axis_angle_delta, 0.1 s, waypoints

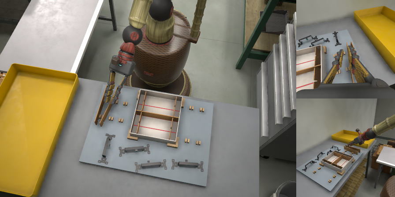R 597 -20 942, 80 -5 -60, -8 -100 -1, 16. Base. Camera 1030 310 1935, -44 -16 -88, -36 93 0

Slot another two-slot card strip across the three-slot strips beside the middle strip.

position: 0.0 -1.4 -1.1; rotation: -0.12 -0.04 0.99 4.0
